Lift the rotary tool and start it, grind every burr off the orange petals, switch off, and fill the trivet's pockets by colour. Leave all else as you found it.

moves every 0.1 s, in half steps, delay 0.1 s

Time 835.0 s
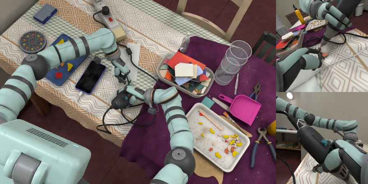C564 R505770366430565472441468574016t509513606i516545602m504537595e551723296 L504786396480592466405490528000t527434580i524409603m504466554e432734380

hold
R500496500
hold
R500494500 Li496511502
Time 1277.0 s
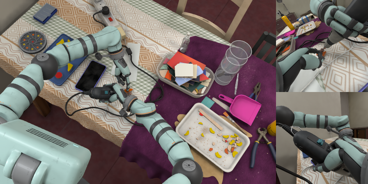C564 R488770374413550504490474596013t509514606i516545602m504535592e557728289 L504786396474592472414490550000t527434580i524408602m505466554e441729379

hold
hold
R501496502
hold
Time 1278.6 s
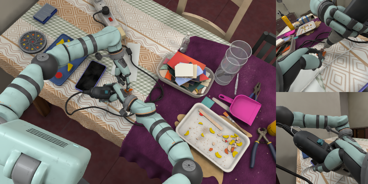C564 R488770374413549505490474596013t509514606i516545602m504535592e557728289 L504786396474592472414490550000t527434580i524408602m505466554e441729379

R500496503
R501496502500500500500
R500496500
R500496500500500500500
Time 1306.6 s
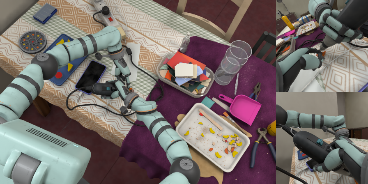C564 R490770378414550508494474596013t509514606i516545602m504534592e555729290 L504786396473592472414490550000t527434580i524408602m505466554e441729379

R502498499
hold
hold
hold
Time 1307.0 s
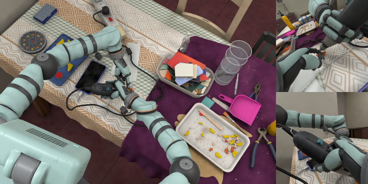C564 R490771378414550508494474596013t509514606i516545602m504534592e555729290 L504786396473592472414490550000t527434580i524408602m505466554e441729379

R500496500
hold
Li494511503
hold
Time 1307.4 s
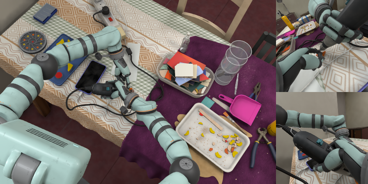C564 R490771378414550508494474596013t510514606i516545602m504534592e555729291 L504786396473592472414490550000t527434580i524408602m505466554e441729379

hold
hold
hold
hold
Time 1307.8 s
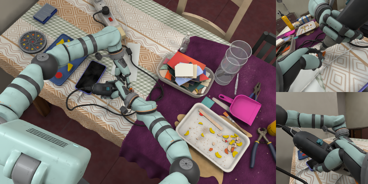C564 R490771378414550508494474596013t509514606i516545602m504534592e555729291 L504786396473592472414490550000t527434580i524408602m505466554e441729379

R503496500
hold
R500496500
hold
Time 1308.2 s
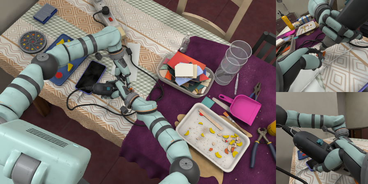C564 R490770378414550508494474596013t509514606i516545602m504534592e555729291 L504786396473592472414490550000t527434580i524408602m505466554e441729379

hold
hold
hold
hold
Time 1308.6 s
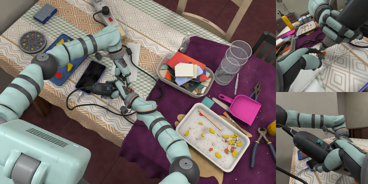C564 R490770378414550508494474596013t509514606i516545602m504534592e555729291 L504786396473592472414490550000t527434580i524408602m505466554e441729379

hold
hold
hold
hold
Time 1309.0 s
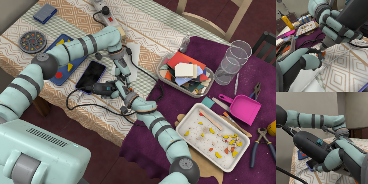C564 R490770378414550508494474596013t509514606i516545602m504534592e555729291 L504786396473592472414490550000t527434580i524408602m505466554e441729379

hold
R501498502
Li494510503
hold
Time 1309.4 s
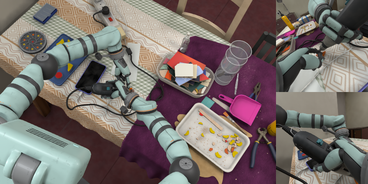C564 R490771379414550508494474596013t510514606i516545602m504534592e555729291 L504786396473592472414490550000t527434580i524408602m505466554e441729379

hold
R502496499
hold
hold
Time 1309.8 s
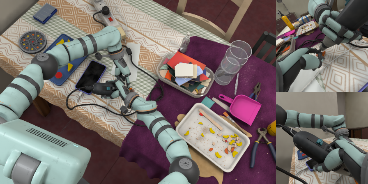C564 R490771379414550508494474596013t510514606i516545602m504534592e555729291 L504786396473592472414490550000t527434580i524408602m505466554e441729379

hold
hold
hold
Li494511503
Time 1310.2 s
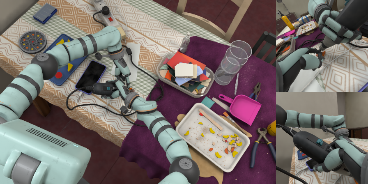C564 R490771379414550508494474596013t510514606i516545602m504534592e555729291 L504786396473592472414490550000t527434580i524408602m505466554e441729379

hold
R500496500
hold
hold
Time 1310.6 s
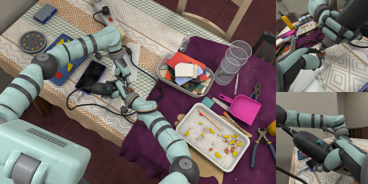C564 R490771379414550508494474596013t509514606i516545602m504534592e555729291 L504786396473592472414490550000t527434580i524408602m505466554e441729379

hold
hold
R503496500
hold
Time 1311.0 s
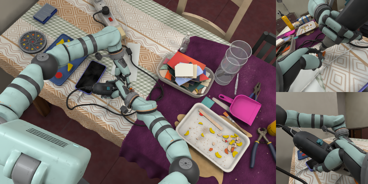C564 R490771379414550508494474596013t509514606i516545602m504534592e555729291 L504786396473592472414490550000t527434580i524408602m505466554e441729379

hold
hold
hold
hold
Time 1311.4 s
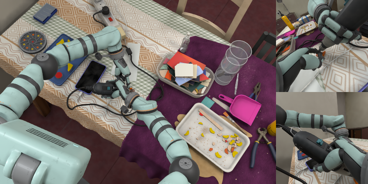C564 R490771379414550508494474596013t509514606i516545602m504534592e555729291 L504786396474592472414490550000t527434580i524408602m505466554e441729379

hold
hold
hold
hold
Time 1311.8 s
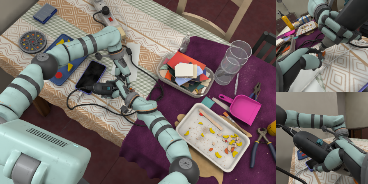C564 R490771379414550508494474596013t509514606i516545602m504534592e555729291 L504786396474592472414490550000t527434580i524408602m505466554e441729379

hold
hold
hold
hold
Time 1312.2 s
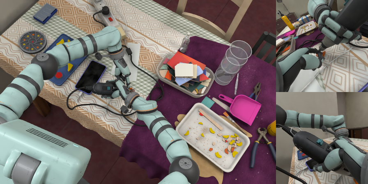C564 R490771379414550508494474596013t509514606i516545602m504534592e555729291 L504786396474592472414490550000t527434580i524408602m505466554e441729379

R501496502
hold
hold
hold
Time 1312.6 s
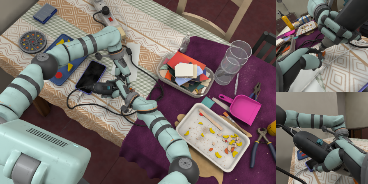C564 R490771379414550508494474596013t510514606i516545602m504534592e555729291 L504786396473592472414490550000t527434580i524408602m505466554e441729379

R503496497
R506494495
R512490487500498500500
R520484478500496500500
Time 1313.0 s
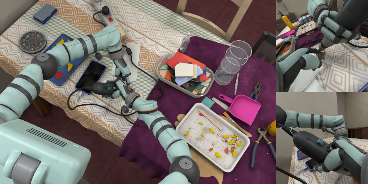C564 R491770379414550508494474596013t509514606i516545602m504534592e555729291 L504786396474592472414491550000t527434580i524408602m505466554e441729379

R533476462499492498500
R543472448496488498500 L495514497
R549468440496486498500 L495506497
R552466435495484497500 L495494497
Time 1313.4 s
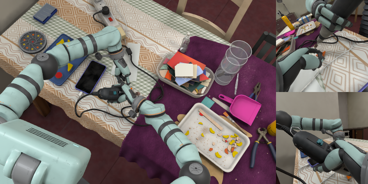C564 R497767371414550503489475596013t509514606i516545602m504534592e562723285 L504786396473592472414490550000t527434580i524408602m505466554e441729379

R552466432495482497500 L495482497506494508500i495510503
R553466429495482497500 L498472494508484506500
R551464428497482497500e531462453 L501474492511470504500i502498500
R549462427497482497500 L504484489514456501500i504493498
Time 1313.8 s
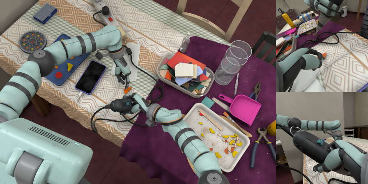C564 R509761356415552492478478595013t509514606i516545602m504534592e572713275 L504783396472592473412486545000t527434580i519417605m505466554e436727381

R548466430495484497500 L507492486514448501500i505493498
R543470440495486497500 L507494489513450500500i503494498
R527480464496490498500 L505496493507470499500
hold
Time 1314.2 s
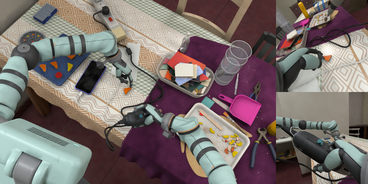C564 R519754341417553482467481593013t508514606i516545602m504534592e577705265 L506781394480595474402482509000t527434580i523410603m505466554e424723384

R502496499500498500500
L499498498500500500500
hold
hold
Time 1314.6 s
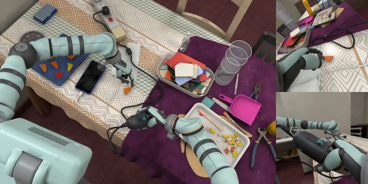C564 R520754340417553480466481592013t508514606i516545602m504534592e577704264 L506781394481595474402482505000t527434580i524408602m505466554e423723384

hold
hold
hold
R499496496 L499498498
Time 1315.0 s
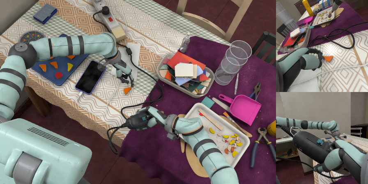C564 R520753340417553480465481592013t508514606i516545602m504534592e577704264 L506781394481595474402482505000t527434580i524408602m505466554e423723384

hold
hold
hold
R507490489499498498500 L502496493508478501500
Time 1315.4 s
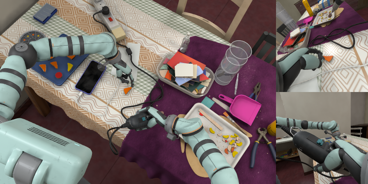C564 R520754340417553480465481592013t508514606i516545602m504534592e577704264 L506781394481595474402482505000t527434580i524408602m505466554e423723384

R511488482499496498500 L505494490514454501500
R507488484 L508492488513448500500
L510494487513448500500
R500496497 L510494487514446501500
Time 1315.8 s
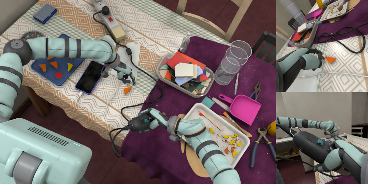C564 R522752337418553478464482592013t508514606i516545602m504534592e578703262 L508781393487596477404482478000t527434580i524408602m505466554e420719385

L508494488514446501500
L508492488516446500500e521482500
L510492487514446498500
L510492487514446498500
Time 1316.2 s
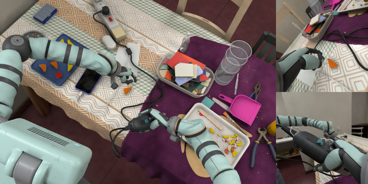C564 R522753337418553478464482592013t508514606i516545602m504534592e578703262 L510780391495599484421486440000t527434580i524408602m505466554e422713385

L510494487514446501500
L511494488514446501500
L511492488516448500500
L507492489513458500500
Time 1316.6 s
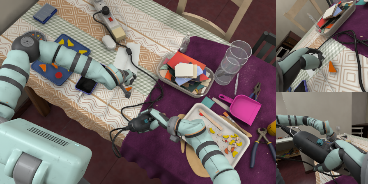C564 R522752337418553478464482591013t508514606i516545602m504534592e578703262 L513780389499600494452494413000t527434580i524408602m505466554e430713384

L505496490508470501500
L503496495503484500500
L499496498
hold
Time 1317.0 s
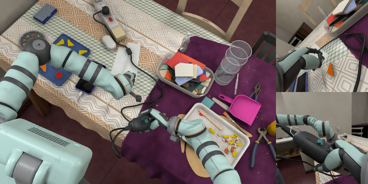C564 R522752337418553478464482591013t508514606i516545602m504534592e578703262 L514779387500600500473500404000t527434580i524408602m505466554e438713383

hold
hold
L506498508500496500500
L516498518500490500500
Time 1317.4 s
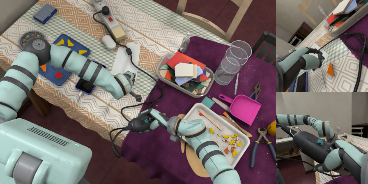C564 R522752337418553478464482591013t508514606i516545602m504534592e578703262 L514779388500600500474500404000t527434580i524408602m505466554e439713382

L527496532500484500500
L535496538500482500500
L531496534502484499500
L521496524502488499500
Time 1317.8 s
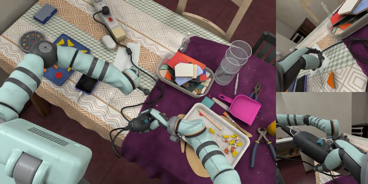C564 R522753337418553478464482591013t508514606i516545602m504534592e578703262 L521779395499600499485499401000t527434580i524408602m505466554e446715380

L508496512
hold
hold
hold
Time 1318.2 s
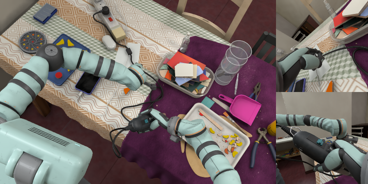C564 R522752337418553478464482591013t508514606i516545602m504534592e578703262 L523779397500600500489500401000t527434580i524408602m505466554e448715379

hold
hold
hold
hold
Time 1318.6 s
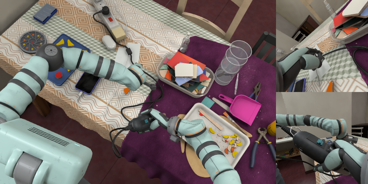C564 R522753337418553478464482591013t508514606i516545602m504534592e578703262 L523779397500600500489500401000t527434580i524408602m505466554e447715379

hold
hold
hold
hold
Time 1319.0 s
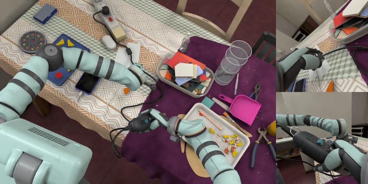C564 R522752337418553478464482591013t508514606i516545602m504534592e578703262 L523779397500600500489500401000t527434580i524408602m505466554e447715379

hold
hold
hold
hold
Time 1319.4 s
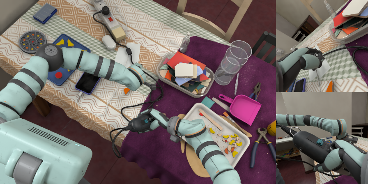C564 R522752337418553478464482591013t508514606i516545602m504534592e578703262 L523779397500600500489500401000t527434580i524408602m505466554e447715379

hold
hold
hold
hold
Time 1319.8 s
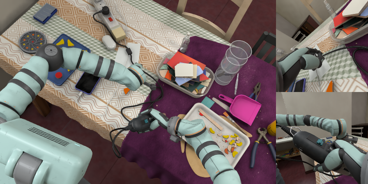C564 R522752337418553478464482591013t508514606i516545602m504534592e578703262 L523779397500600500489500401000t527434580i524408602m505466554e447715379

hold
hold
hold
hold
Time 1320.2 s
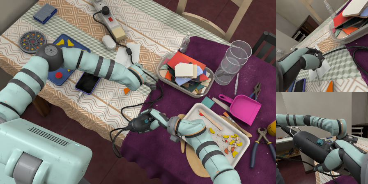C564 R522752337418553478464482591013t508514606i516545602m504534592e578703262 L523779397500600500489500401000t527434580i524408602m505466554e447715379

hold
Lt500501501
Lt500510510i498500500m500500501
Lt496534524i494501501m500499503
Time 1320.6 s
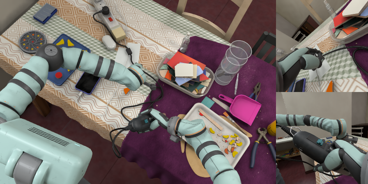C564 R522752337418553478464482591013t508514606i516545602m504534592e578703262 L523779397500600500489500401000t527434580i524408602m505466554e447715379

Lt491557525i492502502m501498506
Lt489559515i493503502m501499505
Lt488547501i494503501m500498506
hold
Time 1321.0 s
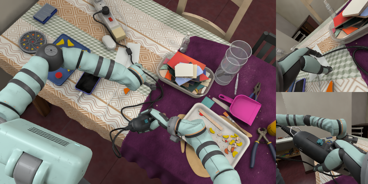C564 R522752337418553478464482591013t508514606i516545602m504534592e578703262 L523779397500600500489500401041t518492607i515410604m505465560e447715379

Lt496513497
hold
L497496497500502500500t500494500i500503501e504496499
L496496495500510500500t500488501i500509501
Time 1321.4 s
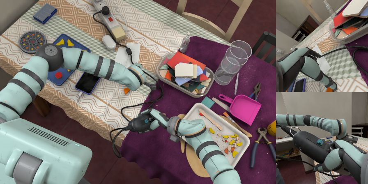C564 R522752337418553478464482591013t508514606i516545602m504534592e578703262 L523779397500600500489500401060t513510603i513411604m505464563e447715379

L495496494500522500500t500487500i500511501
L491498492500536500500t500487500i500512500
L487498490500548500500t500488500i500512500
L487498488499556498500t500487500i500513500
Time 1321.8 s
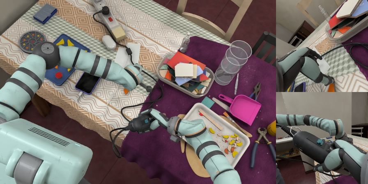C564 R522752337418553478464482591013t508514606i516545602m504534592e578703262 L522780396499600500473500404040t513496604i513423605m505464563e443714381

L488498489499558498500t500489500i500513500
L487498490500558500500t500496500i500505500m500500499
L485498489500556500500t500504500e461496510
L487500488500556500500t500499500i500503500e467494507
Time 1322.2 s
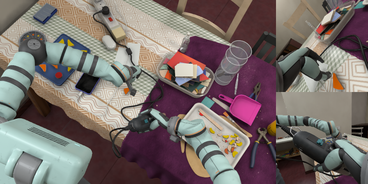C564 R522752337418553478464482592013t508514606i516545602m504534592e578703262 L520780394500600500431500428021t513483604i513437605m505464562e430714384

L487500488499558498500t500492499i501509499e470496505
L485498489499558498500t499500500i500501500m500500501
L485498489500558500500t500499500i500501500
L488500489500558500500t501488497i501512497m500500499
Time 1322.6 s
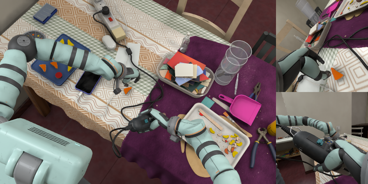C564 R522752337418553478464482591013t508514606i516545602m504534592e578703262 L517780392500600500407500464017t513482604i513441605m505464562e424713385

L488498489500558500500t500499500i499500500m500499500
L488498486500558500500i499497501
L488498486500558500500m500500501
L487500488501556502500
